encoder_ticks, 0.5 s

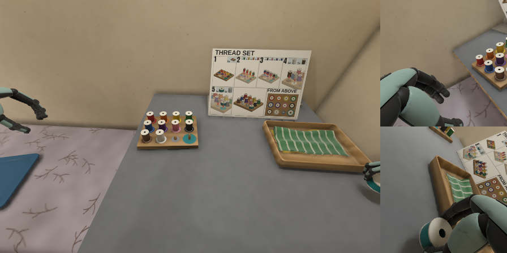R joints 115 123 -123 95 156 -60 -54, 410 -536 58, 0 0 -100, 77 64 0, 37, tips 13 13 104, 17 63 106, 3 63 105. L joints 67 122 -43 115 135 -57 43, 477 365 232, 0 -33 -94, -100 -3 1, 36, tips 13 -15 104, 18 -64 105, 3 -64 105. Torso joints 142. Base. Head 0 28. Camera 222 -1 455, 73 0 -69, 0 -100 0
3360,3448,652,3125,3818,1368,1437,37,13,13,104,17,63,106,3,63,105,2805,3435,1561,3361,3581,1400,2539,36,13,-15,104,18,-64,105,3,-64,105,142,0,0,2048,2048,2367

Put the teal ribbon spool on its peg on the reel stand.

3327,3432,773,3275,3683,1421,1640,23,14,26,102,17,54,104,3,59,104,2805,3435,1561,3361,3581,1400,2539,37,13,-16,105,18,-64,105,3,-64,105,142,0,0,2048,2048,2367
